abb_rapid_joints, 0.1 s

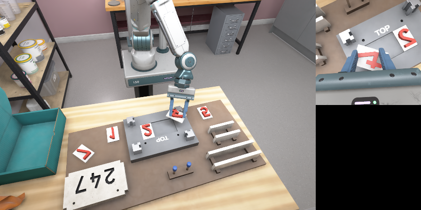R joints 11 21 36 130 96 -35 112, 527 81 121, 53 -22 -82, -32 -95 4, 48. Torso joints 528. Base. Camera 953 -95 702, -64 13 -76, 20 98 0
MoveAbsJ [11.0,21.2,35.7,129.5,95.7,-34.9,112.1], vmax, fine, tool0;
g_MoveTo 47.5;
Set_torso [528.1];
Set_base [0.0,0.0,0.0];

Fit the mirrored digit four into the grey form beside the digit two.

MoveAbsJ [10.4,22.1,34.4,127.7,100.4,-39.4,114.9], vmax, fine, tool0;
g_MoveTo 37.7;
